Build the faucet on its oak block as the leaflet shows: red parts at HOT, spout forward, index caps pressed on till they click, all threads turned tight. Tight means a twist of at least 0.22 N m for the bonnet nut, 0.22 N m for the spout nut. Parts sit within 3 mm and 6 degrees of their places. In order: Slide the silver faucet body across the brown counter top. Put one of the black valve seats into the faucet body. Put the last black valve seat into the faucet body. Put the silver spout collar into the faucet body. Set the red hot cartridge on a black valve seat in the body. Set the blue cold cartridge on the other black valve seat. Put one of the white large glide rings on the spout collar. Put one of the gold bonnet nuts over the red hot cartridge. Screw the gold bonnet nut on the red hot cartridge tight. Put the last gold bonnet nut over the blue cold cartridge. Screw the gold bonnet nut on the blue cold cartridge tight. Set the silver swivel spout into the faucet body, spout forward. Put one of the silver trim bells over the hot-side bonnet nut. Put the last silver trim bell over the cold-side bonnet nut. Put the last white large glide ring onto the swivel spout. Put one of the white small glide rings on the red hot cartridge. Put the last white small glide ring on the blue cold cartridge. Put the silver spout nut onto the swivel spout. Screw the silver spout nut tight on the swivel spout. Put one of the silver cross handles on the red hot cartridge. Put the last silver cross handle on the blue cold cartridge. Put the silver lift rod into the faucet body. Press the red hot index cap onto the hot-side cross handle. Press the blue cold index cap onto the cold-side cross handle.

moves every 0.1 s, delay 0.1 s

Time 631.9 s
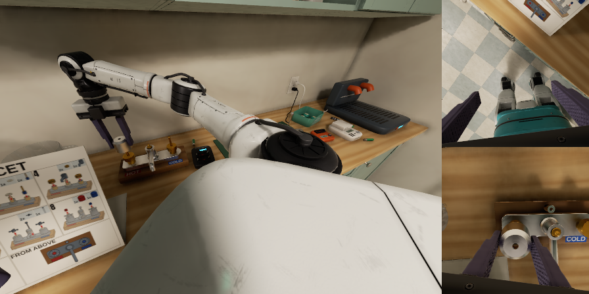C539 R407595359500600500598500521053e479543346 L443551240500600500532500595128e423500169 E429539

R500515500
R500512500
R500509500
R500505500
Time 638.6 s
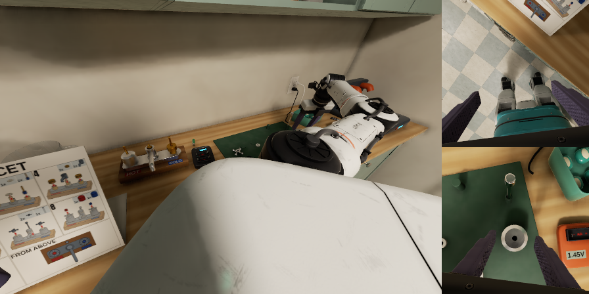C539 R609614420499596529600499507069e588551328 L443551240500600500532500595128e423500169 E429539

R500519500
R500516500
R500512500
R500506500
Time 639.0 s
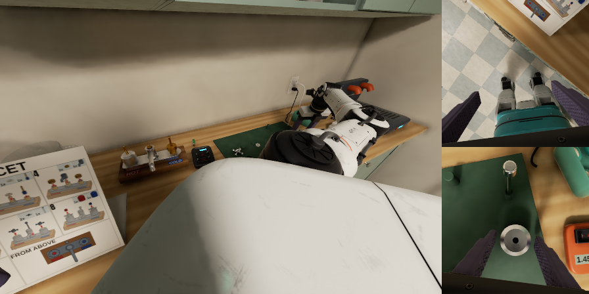C539 R609622420498596529600500507069e587556328 L443551240500600500532500595128e423500169 E429539

hold
hold
R500500500500500500460
R500500500500500500460
R500500500500500500460
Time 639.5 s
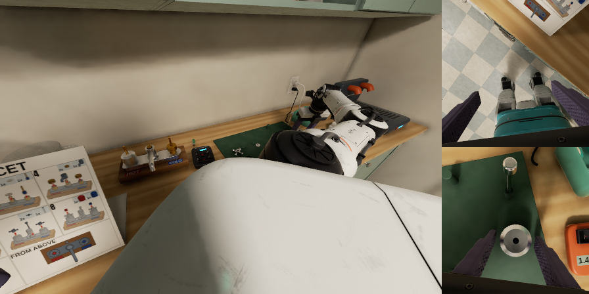C539 R609623420498596529600500507066e587557328 L443551240500600500532500595128e423500169 E429539

R500500500500500500460
R500500500500500500490
R500500500500500500490
R500500500500500500490
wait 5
R494491499
R486483497
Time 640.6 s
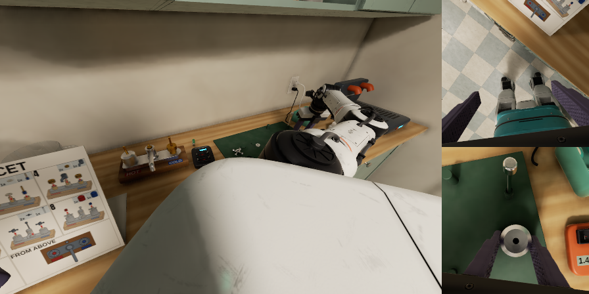C539 R608622420498596529600500506051e588556328 L443551240500600500532500595128e423500169 E429539

R470482494
R455485491
R447488489e508500487
R444489488499499501500e504501493
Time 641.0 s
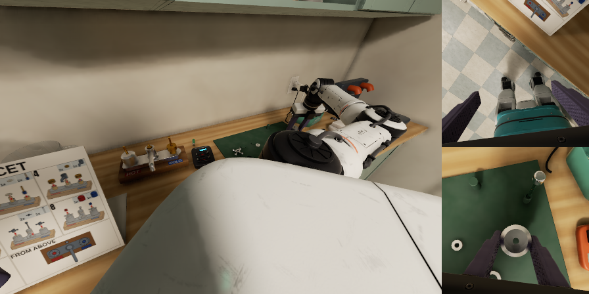C539 R593615417499595530600499506051e592554321 L443551240500600500532500595128e423500169 E429539

R443489489e502499496
R443489489e500498500
R443489488e497497506
R442488488499499501500e495495510
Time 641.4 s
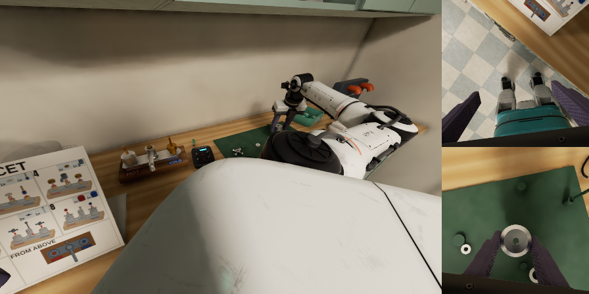C539 R572611412498596530600500507051e593554320 L443551240500600500532500595128e423500169 E429539

R443488488e493495513
R443489488500499501500e492496514
R443489487e488496519
R444489486500499500500e485495522
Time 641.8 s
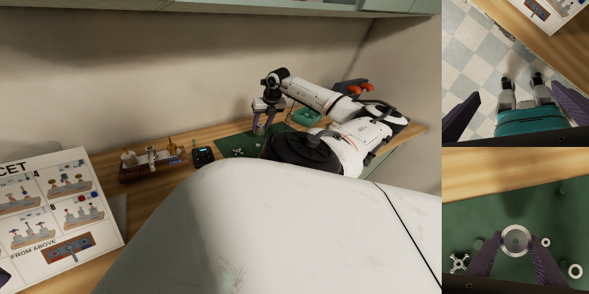C539 R547606407498596530600500508051e590552325 L443552240500600500532500595128e423500169 E429539

R444488485e482495524
R445488485499499501500e478495526
R445489484499499501500e475495527
R445490484e473495527
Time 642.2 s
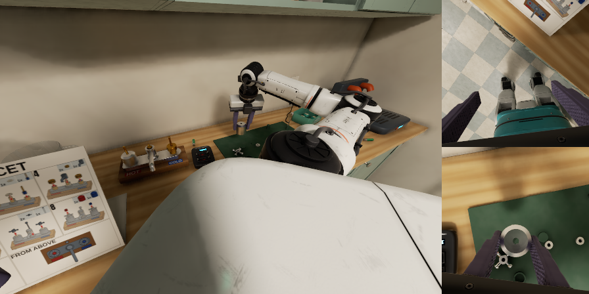C539 R522601400497596529600500509051e582550336 L443552240500600500532500595128e423500169 E429539

R445489483500499500500e470496527
R445489482
R445488482
R446489482500499500500
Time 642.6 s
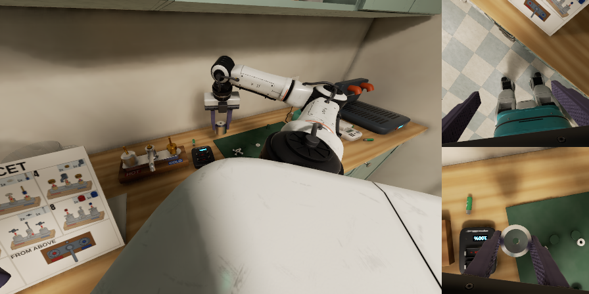C539 R498596393497596529600500510051e568547348 L443552240500600500532500595128e423500169 E429539

R446489482
R446489481500499501500
R446489481
R447489482
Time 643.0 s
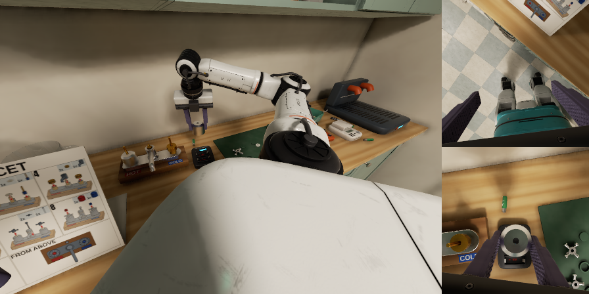C539 R471590383497596529599500511051e543543359 L443552240500600500532500595128e423500169 E429539

R449490482500499501500
R455493484
R468501489e470493500
R482508494e485497500
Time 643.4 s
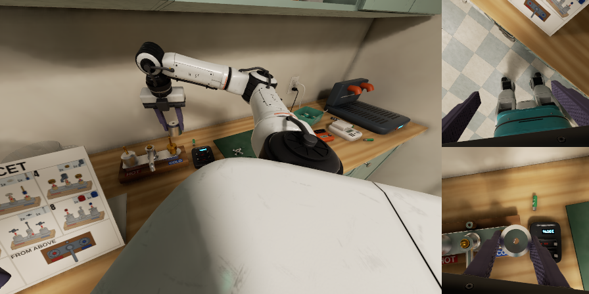C539 R450587376496596529599500512051e524541361 L443551240500600500532500595128e423500169 E429539

R493506498
hold
hold
hold
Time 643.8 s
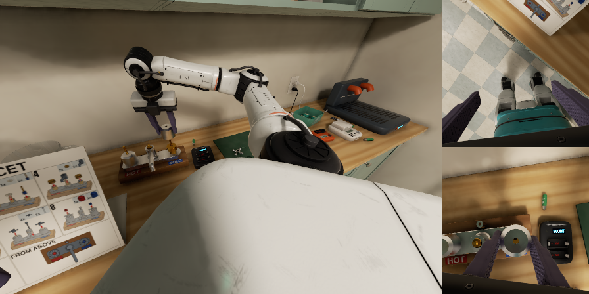C539 R447589375496596529599501512051e523541361 L443551240500600500532500595128e423500169 E429539

R499506500500500499500
R499513500
R500519500
R501521500
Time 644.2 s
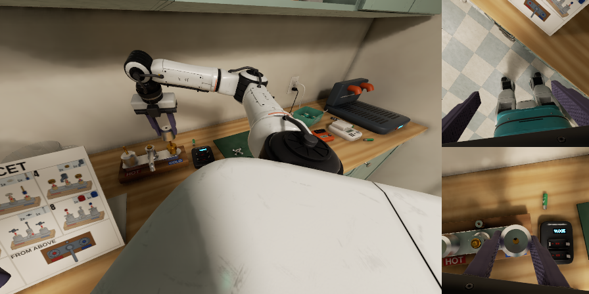C539 R446592375497596529599500512051e522542361 L443552240500600500532500595128e423500169 E429539

R500518500
R500514500
R500511500
R500509500
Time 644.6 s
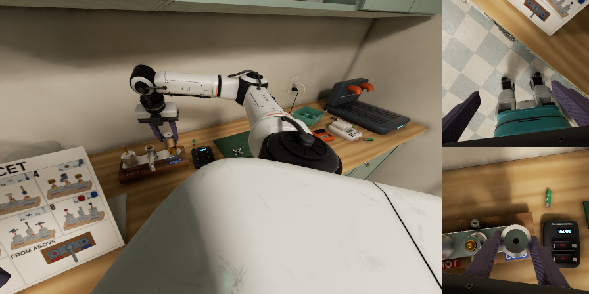C539 R447600375497596529599500512051e523544361 L443551240500600500532500595128e423500169 E429539

R500505500
hold
hold
R500511500
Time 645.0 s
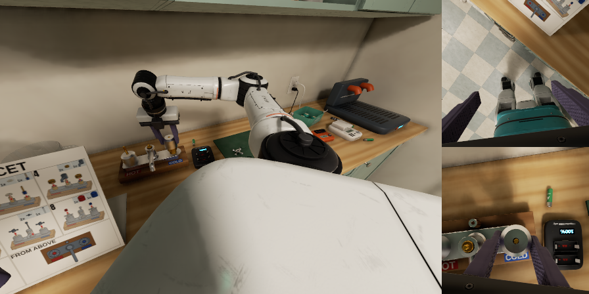C539 R447602375496596529599500512051e524544361 L443551240500600500532500595128e423500169 E429539

R500522500
R500522500
R500515500
R500507500
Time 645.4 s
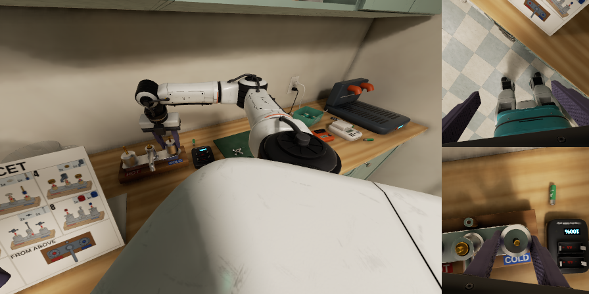C539 R447609375497596529599500512051e524546361 L443551240500600500532500595128e423500169 E429539

hold
hold
R500500500500500500513
hold
hold
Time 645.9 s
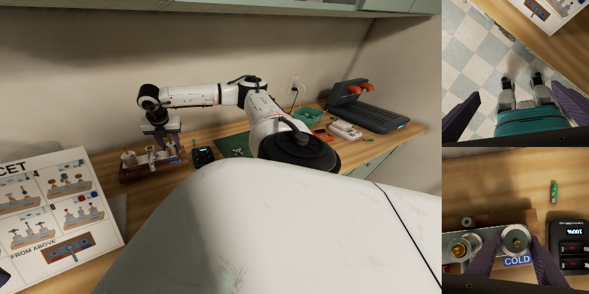C539 R447611375496596529599500512051e524546361 L443551240500600500532500595128e423500169 E429539

hold
hold
hold
R500498500
R500488500
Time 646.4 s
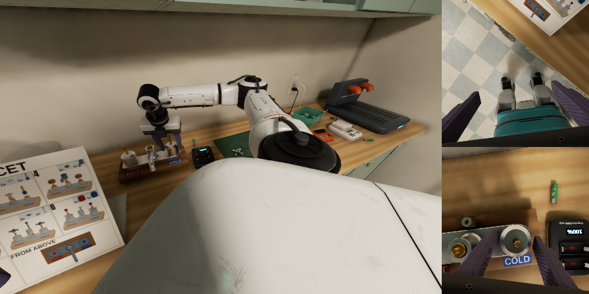C539 R447611375497596529599500512064e524546361 L443551240500600500532500595128e423500169 E429539

R500476500
R500466499
R501460500
R506458501
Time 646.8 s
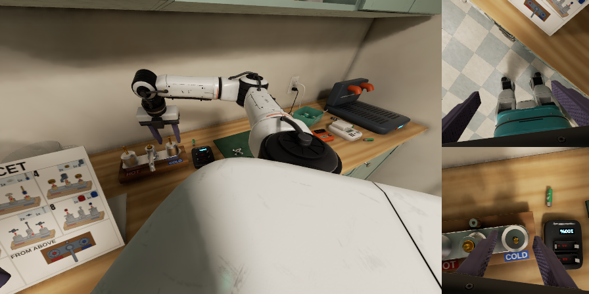C539 R447597375496596529599500512064e523543361 L443551240500600500532500595128e423500169 E429539

R514460502499500499486
R530470503497499499500
R545482506496499499500
R555495507496499498500
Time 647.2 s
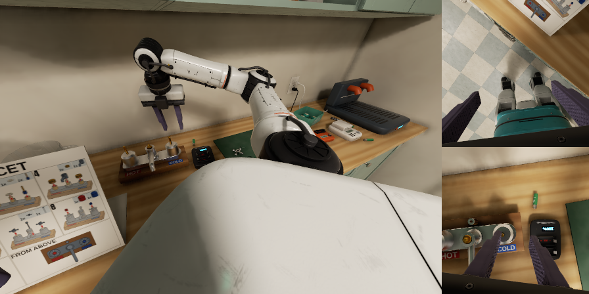C539 R456584376496596526599500513050e528541361 L443552240500600500532500595128e423500169 E429539

R559504507495499498500
R560510507494499498500
R560513507494499498500e551511481 Le500500499
R560514507495498498500
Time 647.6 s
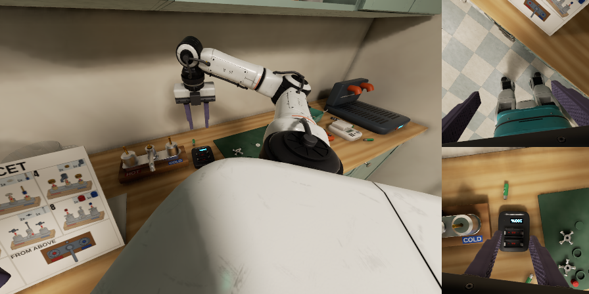C539 R482586379498598519599499515050e551544357 L443551240500600500532500595128e423500169 E429539

R559515507494498499500
R559516507494499498500e544498472
R559515507495499498500e540491470
R559514508495499498500
